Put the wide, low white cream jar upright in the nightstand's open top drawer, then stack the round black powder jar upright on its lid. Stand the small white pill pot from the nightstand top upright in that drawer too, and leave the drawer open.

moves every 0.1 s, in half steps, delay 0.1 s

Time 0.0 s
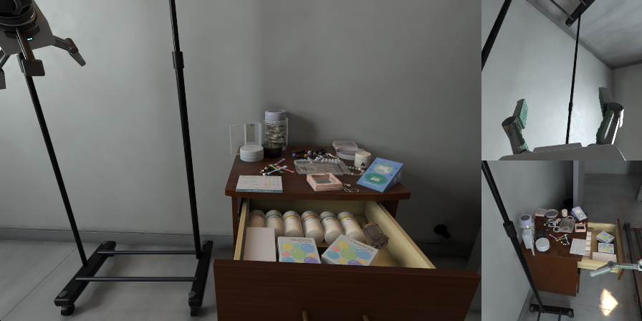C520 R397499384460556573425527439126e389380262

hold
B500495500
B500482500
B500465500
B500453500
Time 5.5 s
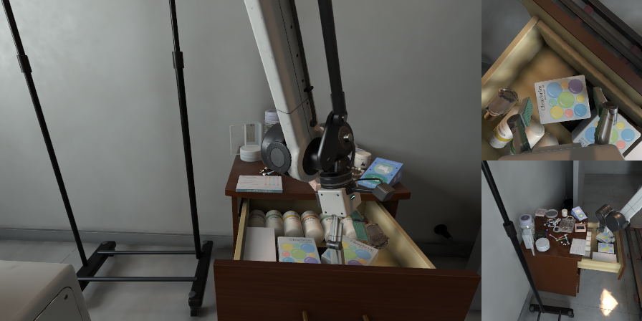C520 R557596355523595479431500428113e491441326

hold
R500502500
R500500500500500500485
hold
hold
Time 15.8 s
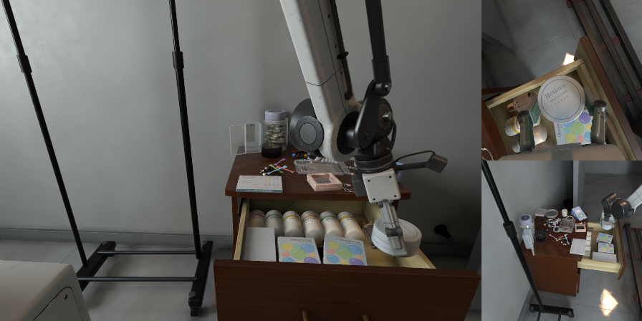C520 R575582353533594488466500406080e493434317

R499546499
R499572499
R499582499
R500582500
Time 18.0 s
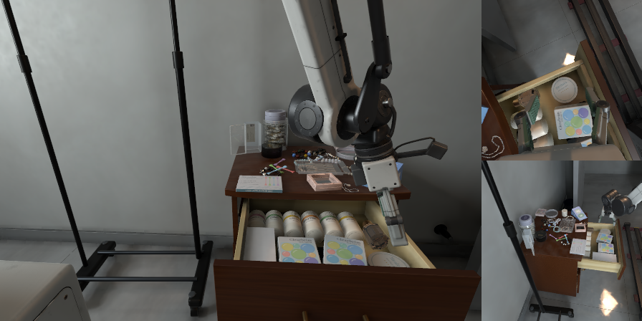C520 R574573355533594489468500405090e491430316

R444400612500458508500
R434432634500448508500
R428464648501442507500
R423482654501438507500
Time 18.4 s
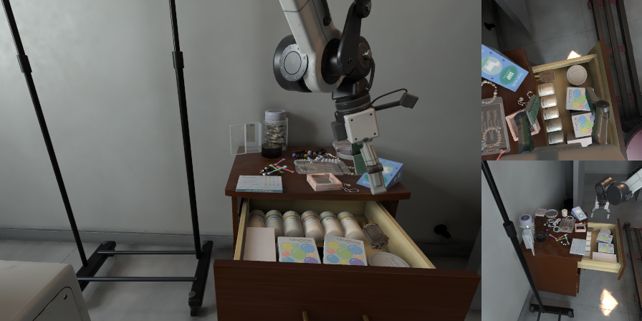C520 R564556376530595497496498400090e477418317

R423492654503438506500
R422494656504436504500
R423496654505438503500
R423494654504438502500
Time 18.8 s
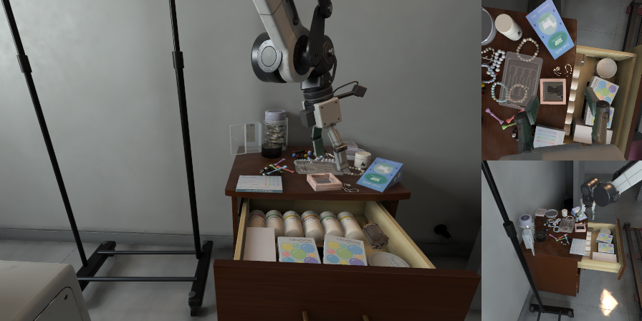C520 R551555401526596508532500405090e471420325

R423496654506438500500
R422494656506438497500
R423496654507438496500
R423494654509438495500
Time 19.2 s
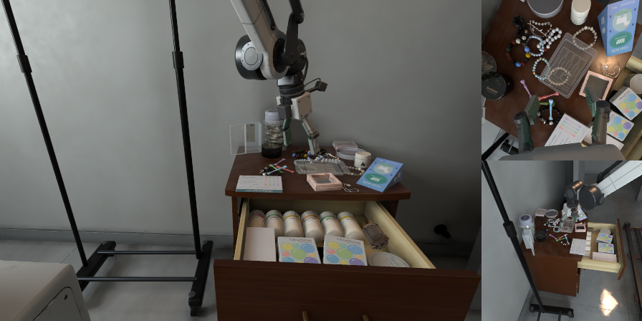C520 R538554427522596519563501422090e466424334

R424494652507440493500
R428494648509442492500
R438496625509450492500
R452498596507462493500
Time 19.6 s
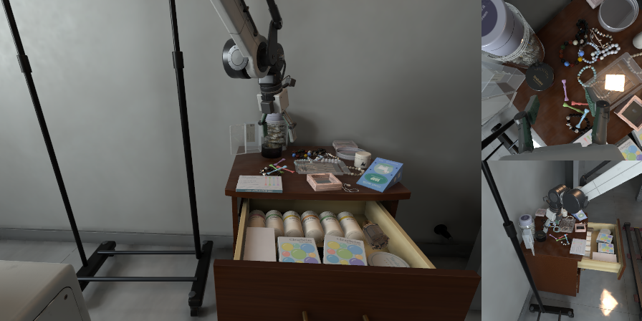C520 R526553452518594529585501447090e462430342

R471498558504478496500
R487500528503490497500
hold
hold
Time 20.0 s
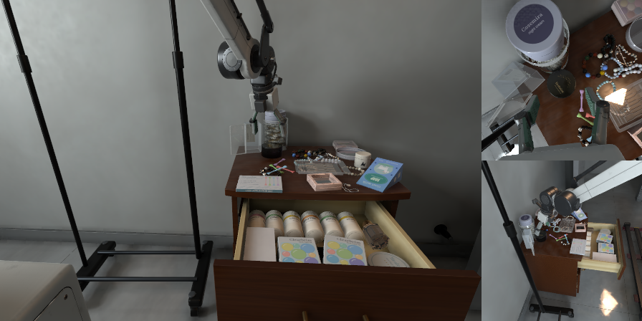C520 R523553459517593533590500456090e461433345

hold
R508520512500498500500
R514544525500494500500
R519572534500492500500
R518586532
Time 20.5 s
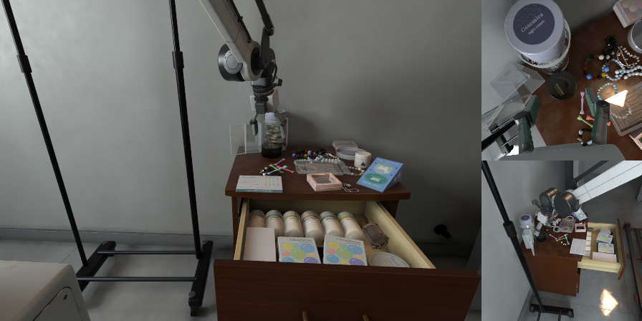C520 R524557461516593533591500458090e462438348

R513584523500496500500
R508572515
R503544506
hold
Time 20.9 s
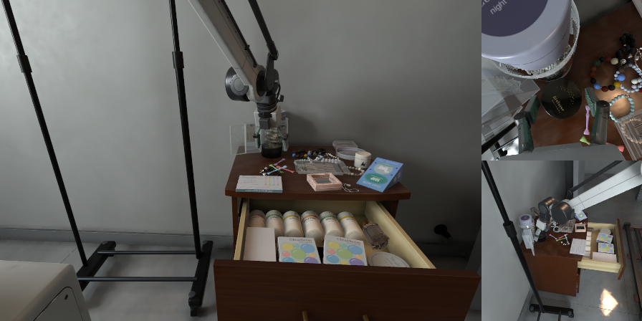C520 R526570465515593534592500460091e465449352

hold
hold
R500500500500500500460
R500500500500500500460
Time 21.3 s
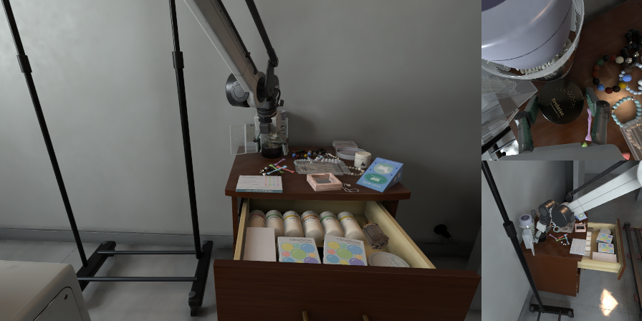C520 R526572465515593534592500460090e465449352

R500500500500500500460
R500500500500500500460
R500500500500500500490
R500500500500500500490
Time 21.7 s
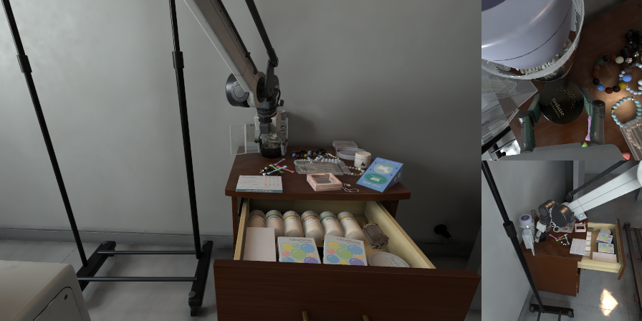C520 R526572465515593534592500460075e465449352

R500496500500500500490
R497472494
R495442486
R498410467501504501500
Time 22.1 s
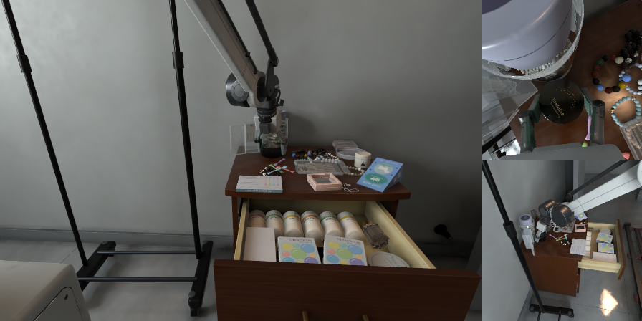C520 R526570465515593534592500460074e464446351

R506398447501508501500
R526416412500518500500
R546446384500528500500
R562478362500534500500
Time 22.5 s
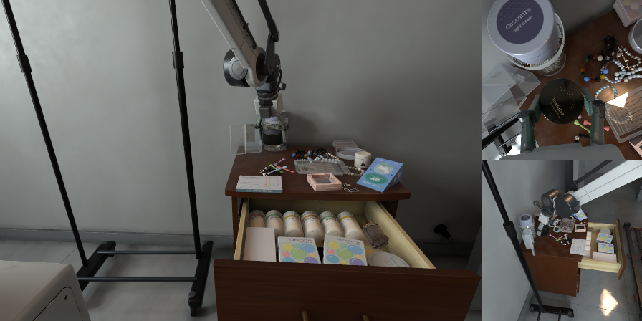C520 R528555455517593533589500454074e463431342

R568492354500538500500
R571498351497538500500
R572500352497540500500
R573500351497540500500
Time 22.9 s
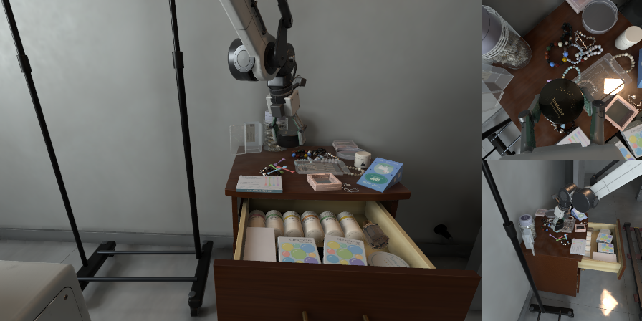C520 R539553431523593529577501437074e467422332

R573500351499540501500
R572500350499540501500
R571500351499540501500
R571502351499540499500
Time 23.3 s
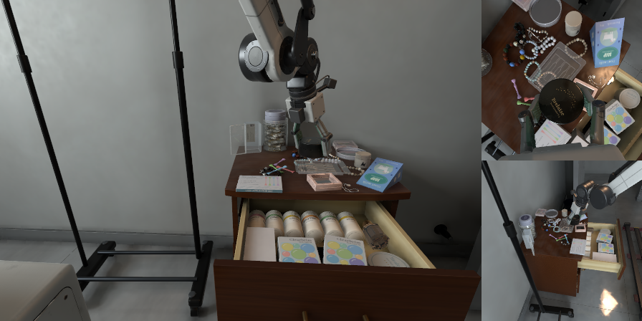C520 R551553406529593523561501421074e471417322

R571504351499540499500
R572514352499538499500
R569526355499538501500
R567550362499536501500
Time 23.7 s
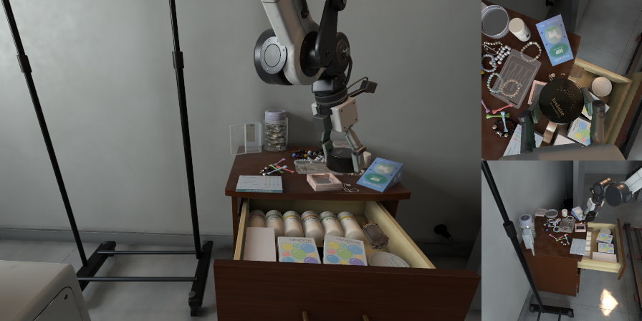C520 R563554381534593516542501409074e477414314

R561570370497534500500
R553594385499528499500
R544608405499524499500
R531602429500518500500
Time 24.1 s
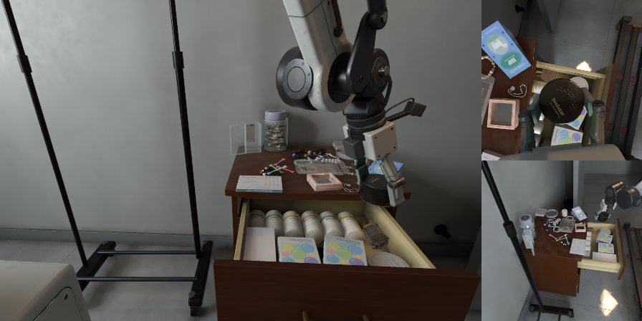C520 R573566360536593509524500403074e487422310

R520584453499512501500
R511552474
hold
hold
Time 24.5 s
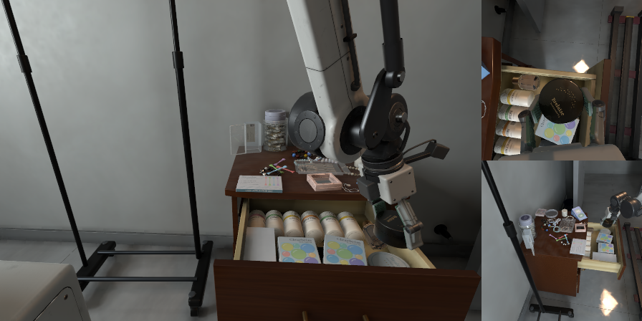C520 R576580352536593507517500402074e494430311

hold
hold
R499522501
R499546501
R499568501
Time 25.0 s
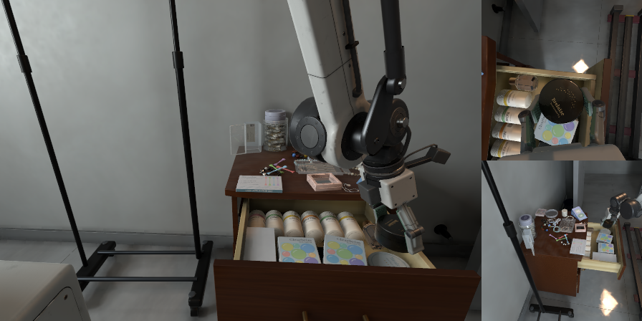C520 R576582352536593506517500402074e495432312

R499570501
R499562501
R500548500
R500530500
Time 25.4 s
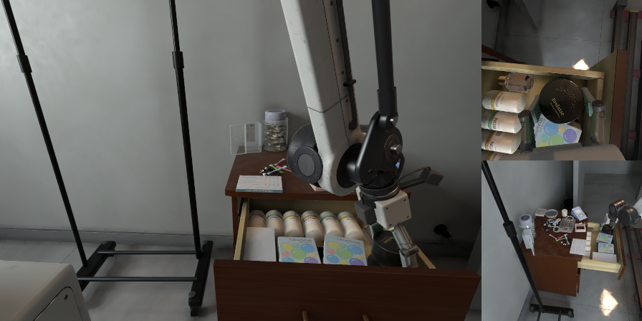C520 R576593353536593506517500402074e499440314

R500514500500500500511
R500504500
hold
hold
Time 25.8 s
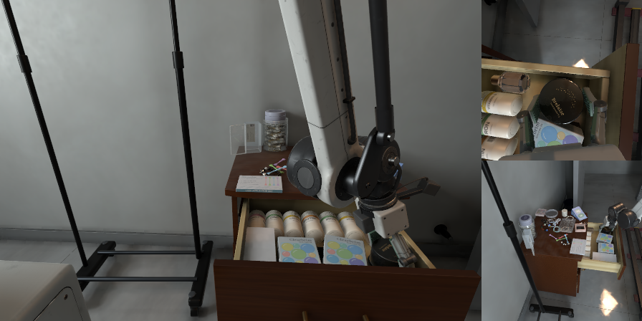C520 R576596353536593506517500402086e500442315

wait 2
R500470500
R500436500
R500390503
R501364510500498500497
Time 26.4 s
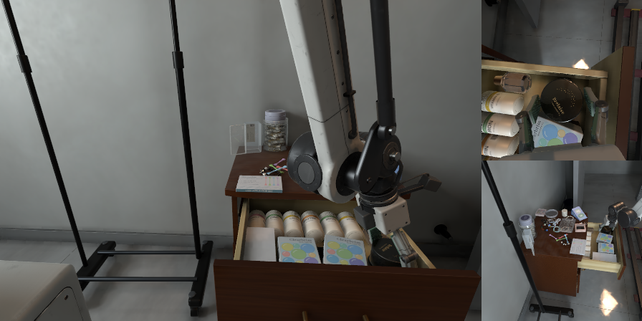C520 R576590353536593506517500402086e496435313

R504348526499494501500
R507350547499490501496
R513366580498482504500
R517388609498476504496
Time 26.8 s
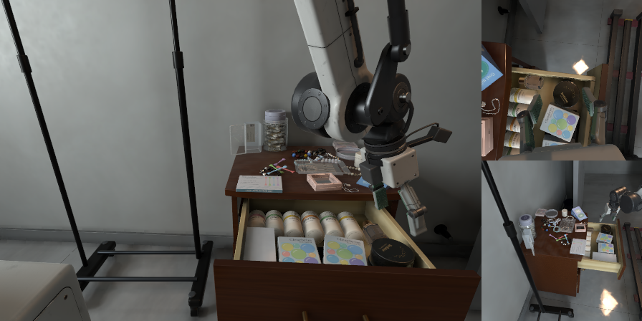C520 R577565357535593507521499402079e486420309

R521418634497470505500
R523444651497468505495
R526468662497466505500
R526484664497464505495
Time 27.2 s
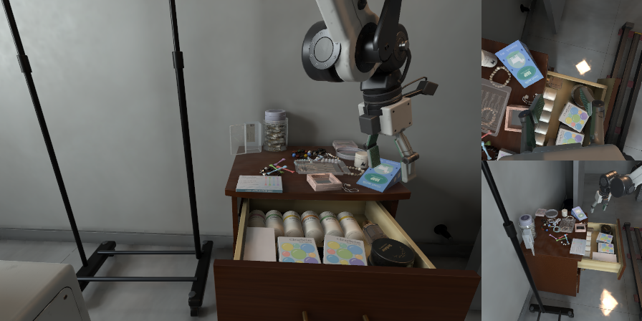C520 R580552379530595510536498407070e483421315

R528490666500464506500
R525494666500462506496
R526494664501462504500
R524494659501464504500
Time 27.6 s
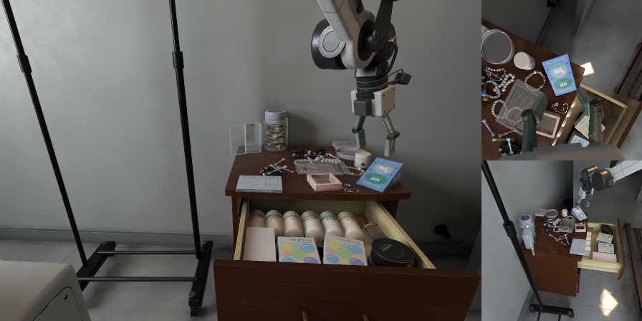C520 R584550403524596513553498415060e486431323

R521496634500470503497
R514498603501476501500
R509500561
hold
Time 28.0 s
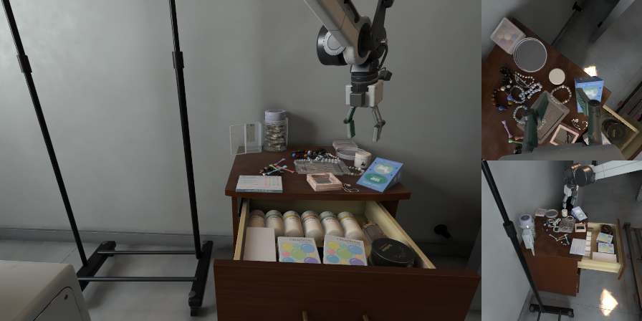C520 R588549428519597517568499427058e489450334

hold
hold
hold
R511522506
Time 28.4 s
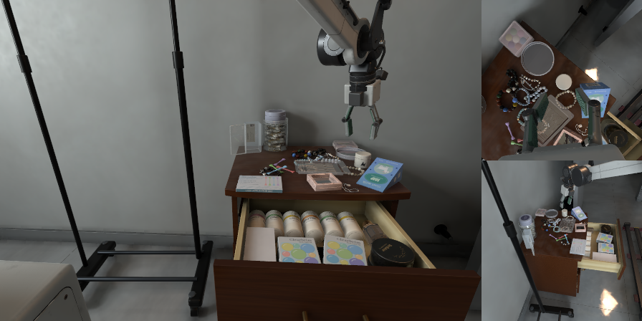C520 R588549430519597518569500428058e489451334

R522546510
R528574513
R526586511
R518582511500502500500
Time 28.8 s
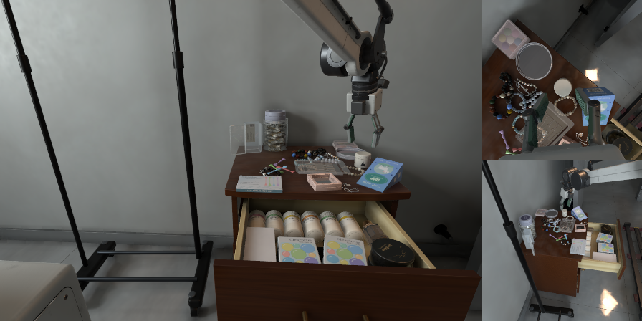C520 R592558431519597518569500428058e492462336

R512570508
R505544503
R501522501
hold
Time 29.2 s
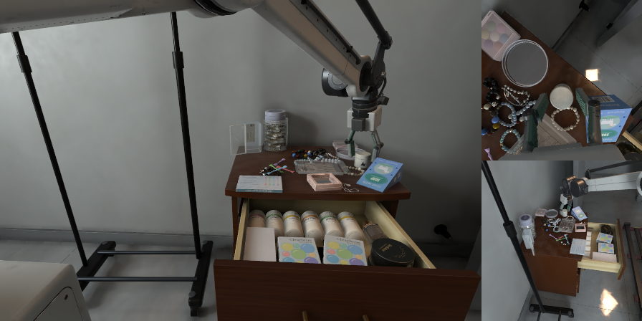C520 R593567432519597518569500427058e494470338

hold
hold
R500500500500500500460
R500500500500500500460
R500500500500500500460
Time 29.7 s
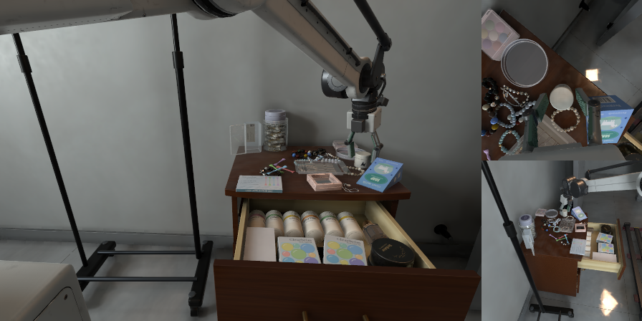C520 R593568432519597518569500427049e494470338

R500500500500500500460
R500500500500500500490
R500500500500500500490
R497484497500500500490
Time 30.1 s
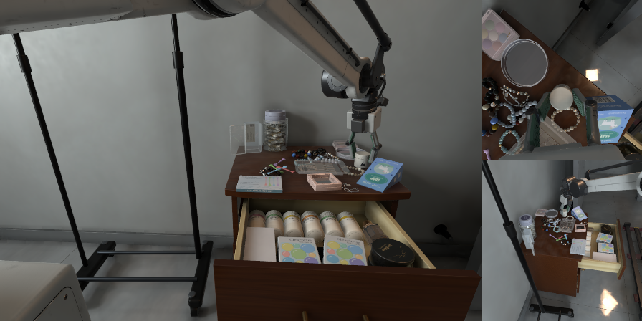C520 R593568432519597518569500427044e494470338

R492454491
R483422478500498500500
R475398460500494500500
R466406429500484500500
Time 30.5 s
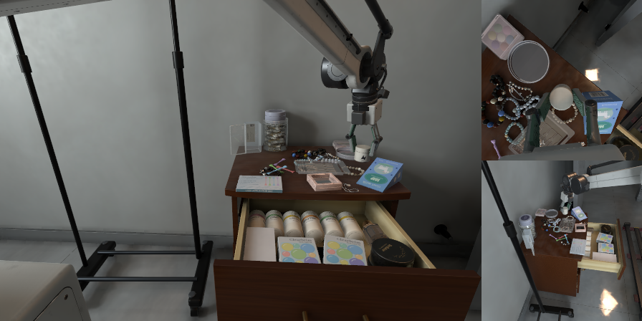C520 R591557429519597518570500428044e492458335

R458434393500474500500
R450466363499464501500
R446486347499460501500
R447498341500458503500
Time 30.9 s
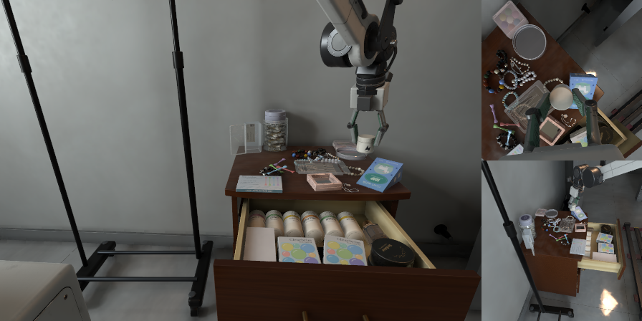C520 R584549410516596521581499441044e488434324

R447508341500458503500
R449530347499458501500
R453560357497460503500
R461596382497468503500
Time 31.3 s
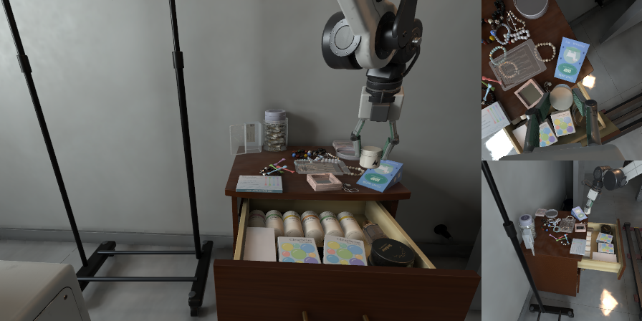C520 R575552384511596525593500462044e486422312

R472626415497476503500
R482632447499484501500
R490618468499490501500
R494582484
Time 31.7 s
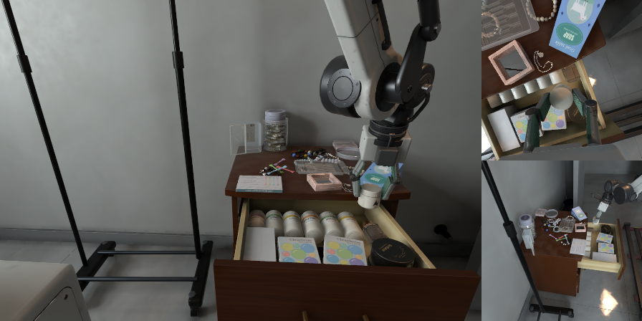C520 R571573372507596526596500473044e493430311

R497546494
hold
hold
hold
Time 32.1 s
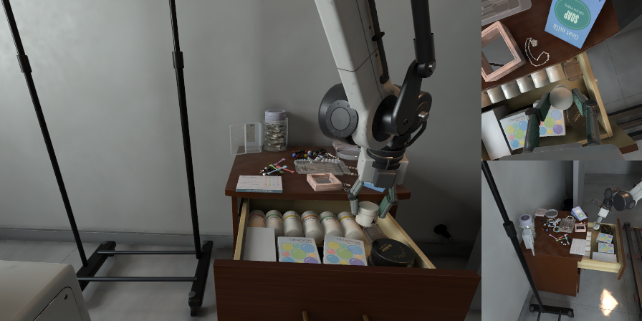C520 R571578372506597525596501474044e496433312

hold
R501522499
R503548497
R503572497
R501582499
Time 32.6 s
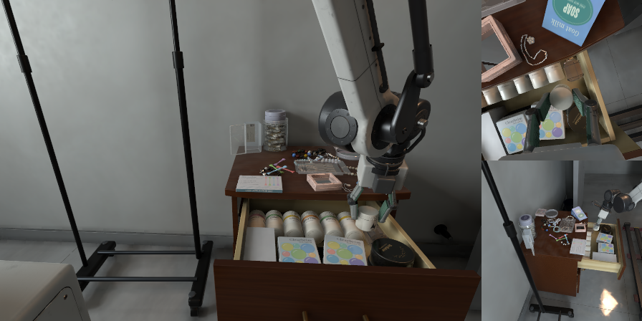C520 R571584371506597525596500474044e498438313

R500582500
R500578500
R500564500
R500550500
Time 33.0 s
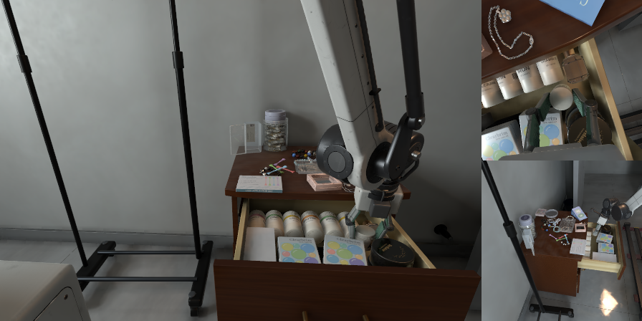C520 R571596371506597525596500474044e501446315

R500530500
R500514500500498500510
R500504500500498500508
hold
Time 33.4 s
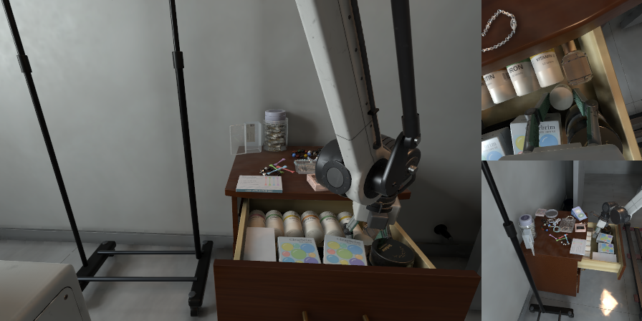C520 R571601371506597525597501474052e503451316

hold
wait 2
R500468500
R500434500
R500390500
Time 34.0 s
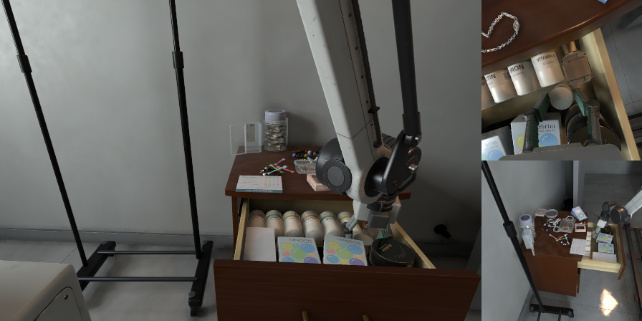C520 R571597371506597525597501475052e502448316

R499362499500500500509
R493344495501502499500
R484338488504502499531
R470342478509500498500
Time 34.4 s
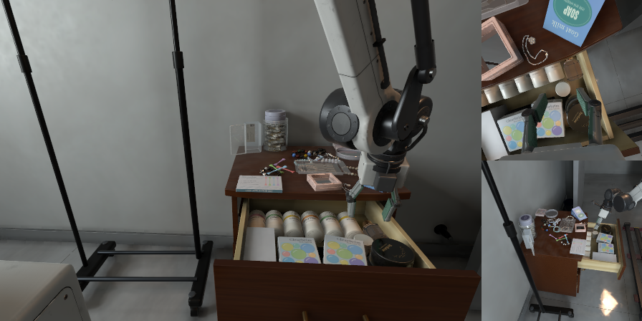C520 R571577371506597525597500474063e496435312

R459352472512500495533
R455378471512500495500
R460410474510500496500
R474448483507500499500
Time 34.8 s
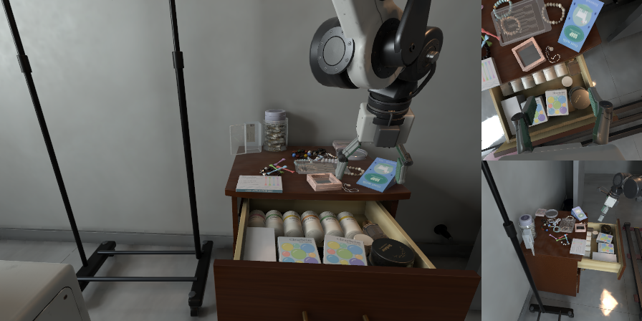C520 R564551366509595531597500474100e482412302

hold
R496492498
hold
hold
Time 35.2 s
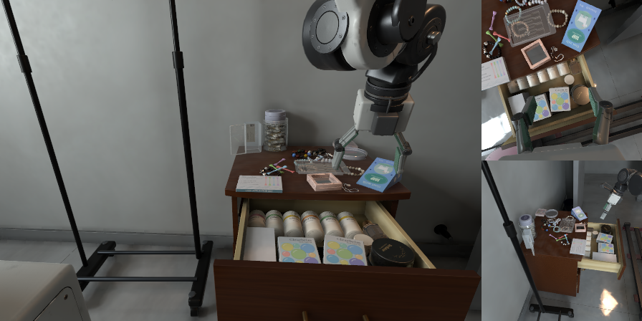C520 R562548365509594533597500474100e479409300

hold
hold
hold
hold
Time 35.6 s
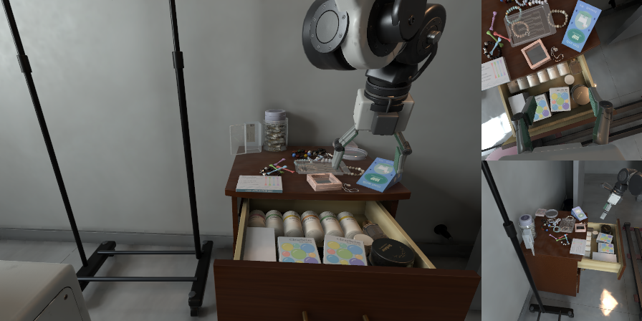C520 R562548365509594533597500474100e479409300

hold
hold
hold
hold
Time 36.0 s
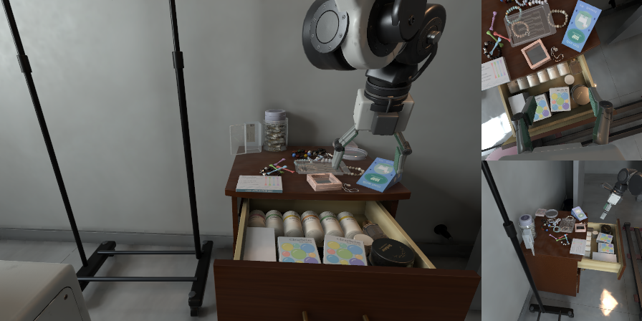C520 R562548365509594533597500474100e479409300

done
